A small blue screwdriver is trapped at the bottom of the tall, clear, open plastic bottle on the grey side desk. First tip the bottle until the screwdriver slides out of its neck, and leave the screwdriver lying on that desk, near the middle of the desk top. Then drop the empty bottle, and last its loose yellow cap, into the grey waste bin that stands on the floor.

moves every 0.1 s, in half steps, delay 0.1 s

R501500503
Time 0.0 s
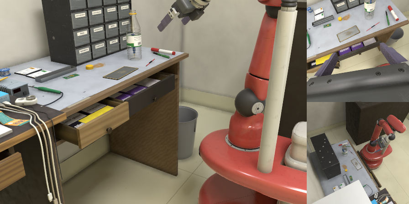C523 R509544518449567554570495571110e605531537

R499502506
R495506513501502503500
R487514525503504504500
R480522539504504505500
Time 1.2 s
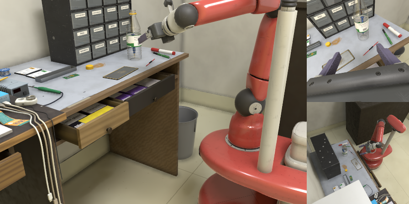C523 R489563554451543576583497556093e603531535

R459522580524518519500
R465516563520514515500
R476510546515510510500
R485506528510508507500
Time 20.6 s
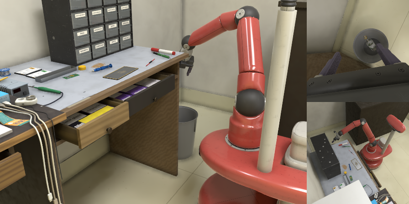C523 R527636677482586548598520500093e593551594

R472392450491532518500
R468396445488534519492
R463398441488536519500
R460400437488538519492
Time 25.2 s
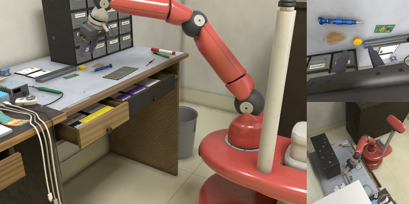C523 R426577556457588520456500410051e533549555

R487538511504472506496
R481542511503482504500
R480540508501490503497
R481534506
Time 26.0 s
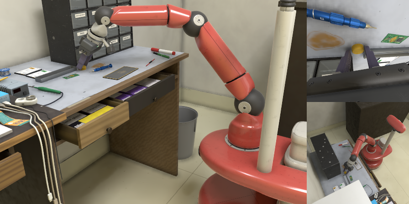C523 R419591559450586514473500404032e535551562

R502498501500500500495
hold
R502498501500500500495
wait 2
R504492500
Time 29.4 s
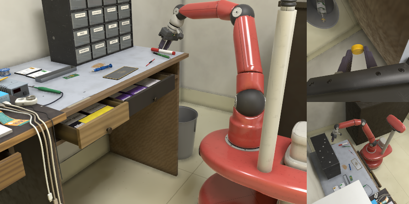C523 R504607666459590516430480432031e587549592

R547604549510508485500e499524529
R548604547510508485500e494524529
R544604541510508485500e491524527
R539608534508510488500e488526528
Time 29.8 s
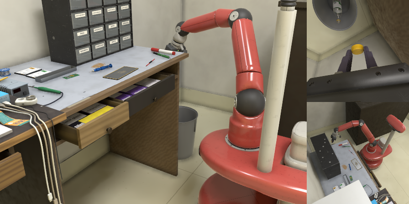C523 R514630676471592525424493435031e587553598

R534610526508510493500e487530529
R525612517506508496500
R520616510504508500500
R516618504504510502500
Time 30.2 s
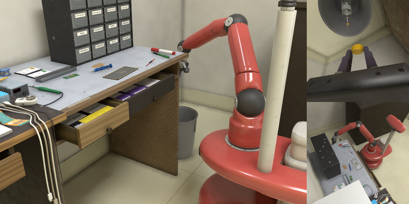C523 R521656682477592531420500440031e585560604

R515620501505510503500
R515620501505510503500
R515620501504510502500
R513614500504508502500
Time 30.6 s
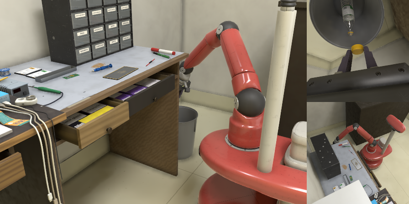C523 R524683683478591535415500447031e578568611

R513606502504508502500
R511588501504508502500
R509568500504506502500
R507544499
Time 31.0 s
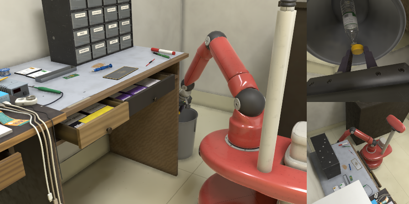C523 R526705683479590538413500451031e566580616

R504526500
hold
R500500500
hold
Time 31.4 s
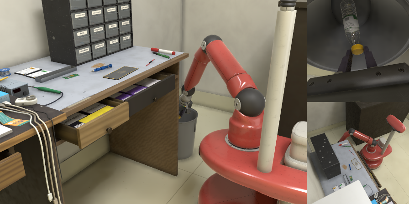C523 R527710683479590539412500452031e563585617

hold
hold
hold
R501498498
R499498497
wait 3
R500498500500502500519
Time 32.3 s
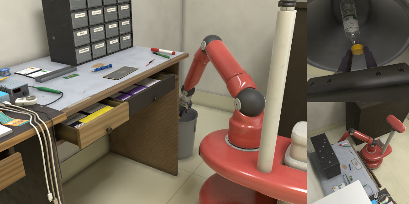C523 R527710683479590539412500452031e562585617

hold
hold
hold
R499492497502500501504
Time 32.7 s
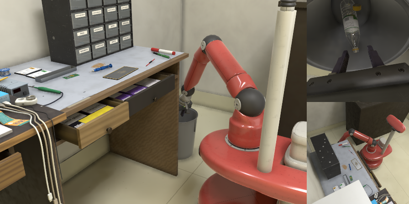C523 R527711683479590539412500453050e562585617

R500484496
R504472493500500500511
R505456489
R506440488500500500515
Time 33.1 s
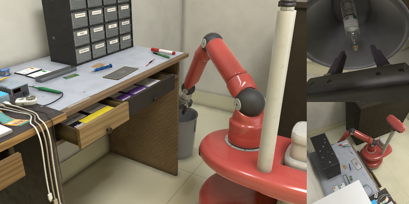C523 R527706682479590539412500453065e562582616

R507428486
R510424485500500500517
R508422484
R508428484500498500513
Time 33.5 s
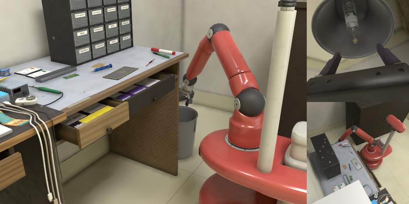C523 R529691679479590539412500453096e568571610

R507436486
R505450489500500500503e532472482
R504466493
R502480496
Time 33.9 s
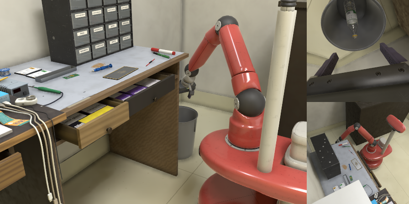C523 R530679676479589539412500453110e575562605

hold
hold
hold
hold
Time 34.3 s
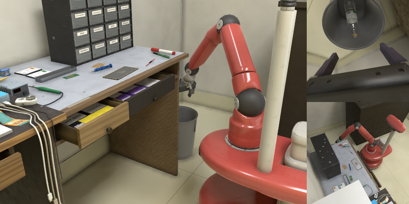C523 R531677676479590539412500453110e576560604

R501498498
hold
hold
hold
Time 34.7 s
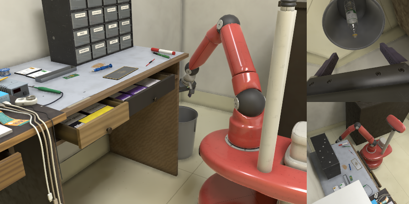C523 R531677676479590539412500453110e577560604

hold
hold
hold
hold
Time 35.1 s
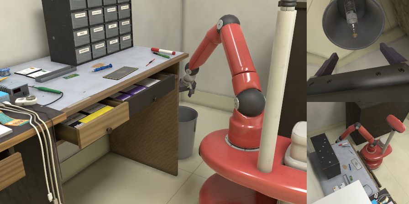C523 R531677676479590539412500453110e577560604

done
